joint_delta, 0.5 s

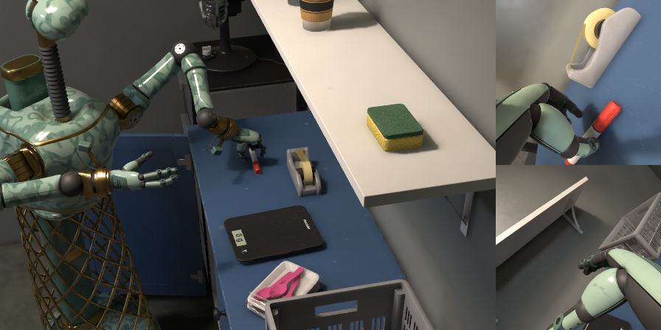R joints 124 55 68 117 0 18 21, 461 -39 1078, 20 98 6, 98 -20 1, 81, tips 13 -10 103, 18 89 104, 3 90 105. L joints 159 51 4 125 61 73 -72, 365 389 836, -4 28 -96, -64 -75 -19, 22, tips 13 -16 104, 13 -63 105, 5 -36 62. Torso joints 544. Camera 1435 -872 1907, -55 63 -55, 77 63 -4

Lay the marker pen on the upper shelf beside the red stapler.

R499499500498500500500500 L485530468502440473516499t500501500i500500500m500500501
